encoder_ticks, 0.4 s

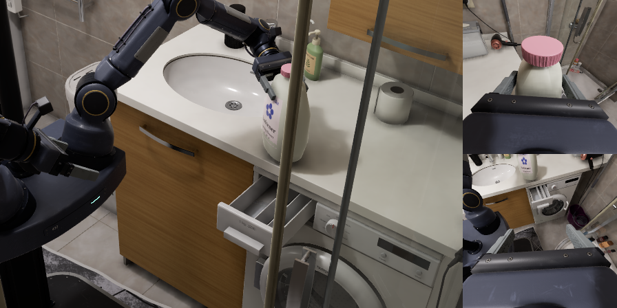R joints -20 -9 -19 104 27 74 97, 363 -145 351, 17 75 -64, 97 -23 0, 109. L joints 42 27 -31 80 76 87 55, 445 552 216, 83 -45 -34, -48 -87 -2, 90. Torso joints 542. Camera 1236 -885 1219, -45 66 -60, 81 59 5
1820,1950,1832,3232,2356,2892,3148,109,2528,2358,1692,2957,2912,3043,2674,90,542

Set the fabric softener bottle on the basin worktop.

1820,1950,1831,3232,2357,2891,3146,109,2569,2396,1695,2884,2937,3065,2698,81,542
